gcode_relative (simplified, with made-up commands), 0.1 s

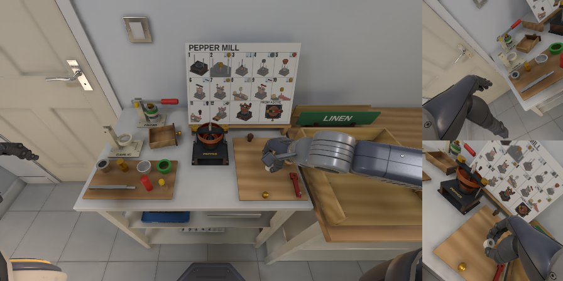R 421 -186 109, 0 1 -100, 98 17 0, 14, tips 15 30 124, 24 60 125, 6 59 125, -10 41 57, -22 41 52. L 329 478 197, 0 0 -100, -100 0 0, 96, tips 15 12 123, 21 -106 124, 4 -106 125, -13 -107 122, -28 -104 102. Base. Head 0 49. Camera 111 1 579, 66 0 -75, 0 -100 0

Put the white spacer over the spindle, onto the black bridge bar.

T1 G91 G1 X12.0 Y15.8 Z12.4 A0.0 B0.0 C0.0 S0.0
T2 G91 G1 X-0.4 Y0.3 Z0.0
